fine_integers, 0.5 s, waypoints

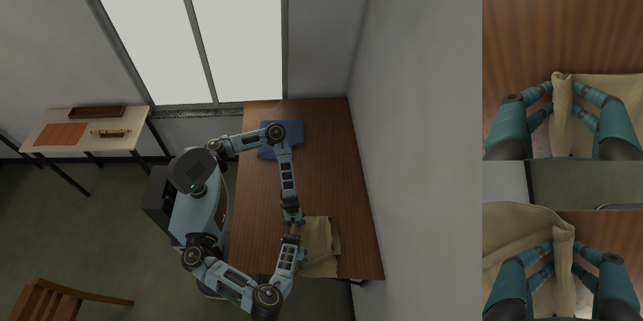R 419 -116 20, 9 0 -100, -100 1 -9, 23, tips 19 -20 130, 19 19 129, -19 19 130, -19 -18 129. L 419 63 19, 9 0 -100, 100 0 9, 24, tips 18 21 130, 19 -19 130, -19 -19 129, -19 19 129. Base. Camera 372 -481 1326, -16 57 -81, 99 8 -13
41898,-11641,1989,-21689,21816,-985,2293,1894,-2030,12997,1857,1883,12949,-1857,1879,12964,-1857,-1798,12917,41856,6309,1947,21759,21746,1021,2378,1841,2100,12997,1857,-1899,12952,-1857,-1925,12938,-1857,1870,12895,0,0,0

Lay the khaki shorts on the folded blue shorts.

42505,-11663,1846,-21691,21834,-976,0,1892,-615,12488,1857,-197,12062,-1857,-247,12075,-1857,190,12111,42432,6314,1771,21802,21794,907,0,1840,439,12394,1857,489,11963,-1857,459,11949,-1857,-451,11984,12,7,0
